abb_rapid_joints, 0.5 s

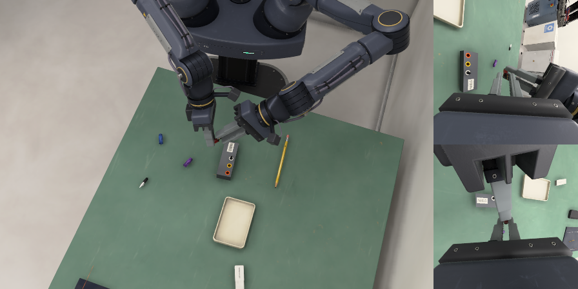R joints -7 45 25 82 -44 46 -48, 586 7 971, 35 23 -91, 93 6 37, 11. L joints 37 59 67 91 -37 37 -150, 578 39 983, 29 -76 -58, -6 -62 78, 16. Torso joints 494. Camera 1280 125 2250, -47 -7 -88, -16 99 1
T_ROB_R: MoveAbsJ [-7.5,45.2,25.0,82.3,-44.0,46.2,-47.6], vmax, fine, tool0;
T_ROB_R: g_MoveTo 11.0;
T_ROB_L: MoveAbsJ [37.1,58.7,66.7,90.9,-37.4,36.8,-150.0], vmax, fine, tool0;
T_ROB_L: g_MoveTo 15.7;
Set_torso [493.9];

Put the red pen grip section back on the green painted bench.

T_ROB_R: g_MoveTo 0.3;
T_ROB_L: MoveAbsJ [38.2,60.8,69.6,90.9,-42.0,38.1,-162.3], vmax, fine, tool0;
T_ROB_L: g_MoveTo 0.0;
